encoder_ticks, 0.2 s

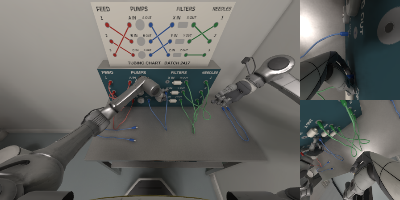R joints 23 76 -15 99 -59 91 -91, 463 -300 350, -32 93 -20, 22 -13 -97, 17, tips 16 27 122, 17 74 124, 7 47 80, -11 43 72. L joints 50 14 -37 81 -141 70 -5, 702 -127 177, 61 -75 -24, 7 -26 96, 2, tips 17 -37 122, 19 -62 124, 7 -49 68, -11 -47 60. Torso joints 786. Base. Head 0 46. Camera 140 -3 685, 69 0 -72, 0 -100 0
2315,2917,1879,3175,1380,3085,1011,17,16,27,122,17,74,124,7,47,80,-11,43,72,2611,2207,1630,2973,445,2840,1996,2,17,-37,122,19,-62,124,7,-49,68,-11,-47,60,786,0,0,2048,2048,2571

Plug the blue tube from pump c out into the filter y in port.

2311,2920,1882,3179,1382,3084,1011,17,16,27,122,17,74,123,7,47,80,-11,43,71,2608,2210,1628,2986,444,2846,2002,0,21,-62,111,24,-38,109,7,-49,68,-11,-46,60,786,0,0,2048,2048,2571
